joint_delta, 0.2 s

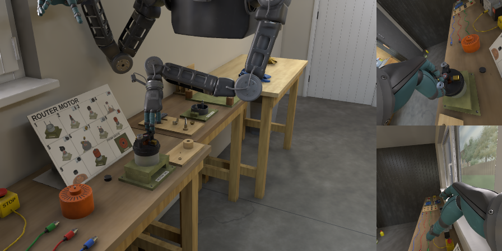R joints 7 27 28 142 49 -78 45, 475 -318 1425, 56 55 -62, 83 -40 39, 96, tips 15 -12 123, 21 106 124, 4 106 125, -13 107 122. L joints 16 -2 -70 97 -23 -109 93, 347 -86 1023, 1 -1 -100, -86 -51 0, 17, tips 15 -29 124, 24 -61 125, 6 -61 125, -10 -41 66. Torso joints 755. Base. Camera 1327 596 1548, -81 -43 -40, -47 88 -1

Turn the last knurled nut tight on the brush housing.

Rt500500500 L504514493514509517478498t501498499i500504500m500501500r500500500
